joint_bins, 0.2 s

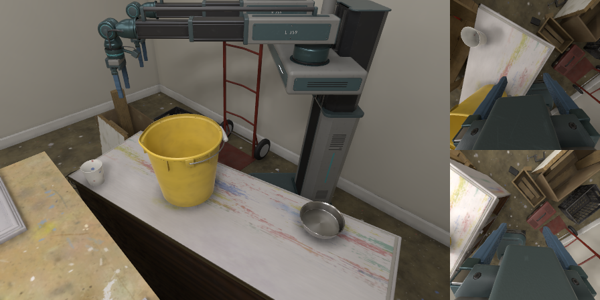R joints 0 148 194 0 -90 0, 794 -170 305, 0 0 -100, 0 -100 0, 80. L joints 0 173 168 0 -90 0, 794 170 305, 0 0 -100, 0 -100 0, 80. Torso joints 795. Camera 379 1218 794, 0 -80 -61, -100 0 0

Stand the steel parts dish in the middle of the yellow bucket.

128 128 128 128 128 128 255 129 126 126 128 128 128 255 127
